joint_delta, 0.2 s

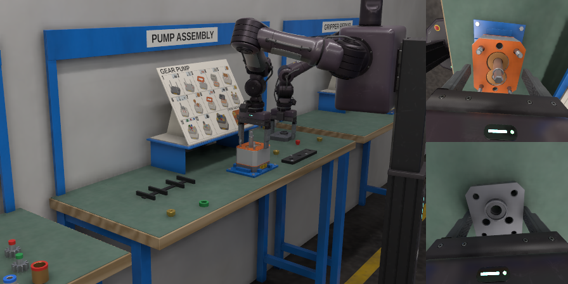R joints 95 59 -126 82 -58 7 28, 487 -421 864, 1 0 -100, -100 7 -1, 92. L joints 105 23 -118 108 -65 6 73, 426 76 953, 1 1 -100, 98 -18 1, 98. Torso joints 789. Base. Camera -281 1793 1444, 44 -86 -26, -89 -46 1

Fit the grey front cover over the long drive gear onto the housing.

R534514504535467495473487 L528527515526479521498497 B500500500
